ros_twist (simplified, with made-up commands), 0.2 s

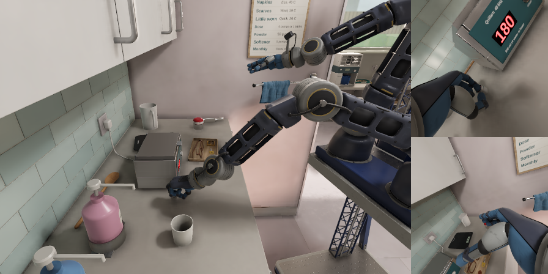R 525 -363 415, 93 -10 -36, -14 -99 -8, 81, tips 13 -10 103, 18 89 104, 3 90 105, -11 90 102. L 872 -136 23, 21 -12 -97, -86 45 -24, 0, tips 15 -34 88, 15 -56 91, 6 -37 57, -8 -34 51. Camera 912 493 562, -20 -88 -44, -98 22 0

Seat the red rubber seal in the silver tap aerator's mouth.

right_twist: {linear: {x: 0.000, y: 0.000, z: 0.000}, angular: {x: 0.00, y: 0.00, z: 0.00}}
right_gripper: {position: 0.081}
right_thumb: {thumb_x: 0.000, thumb_y: 0.000, thumb_z: 0.000}
right_index: {index_x: 0.000, index_y: 0.000, index_z: 0.000}
right_middle: {middle_x: 0.000, middle_y: 0.000, middle_z: 0.000}
right_ring: {ring_x: 0.000, ring_y: 0.000, ring_z: 0.000}
left_twist: {linear: {x: -0.012, y: 0.005, z: -0.027}, angular: {x: 0.00, y: 0.00, z: 0.00}}
left_gripper: {position: 0.000}
left_thumb: {thumb_x: 0.000, thumb_y: 0.000, thumb_z: 0.000}
left_index: {index_x: 0.000, index_y: 0.000, index_z: 0.000}
left_middle: {middle_x: 0.000, middle_y: 0.000, middle_z: 0.000}
left_ring: {ring_x: 0.000, ring_y: 0.000, ring_z: 0.000}
